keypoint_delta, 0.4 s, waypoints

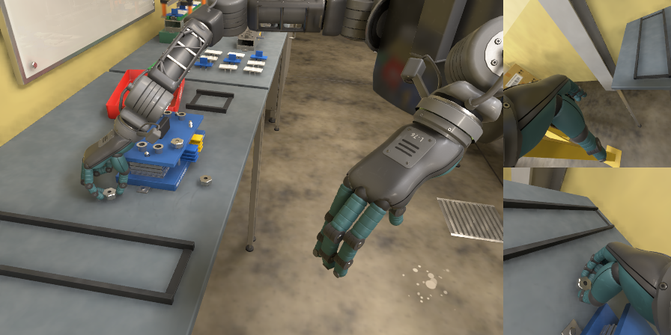R -277 516 651, 1 100 0, -96 1 -29, 23, tips 15 28 124, 24 67 125, 6 65 125, -10 41 61. L 146 304 324, 0 100 0, 85 0 53, 96, tips 15 12 123, 21 -106 124, 4 -106 125, -12 -107 122. Base. Camera 533, 3 56 83, 100 -5 0

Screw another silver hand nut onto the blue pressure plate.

R500471499484499499516499501t501511497i499494498m500494498r500501495 B500500500
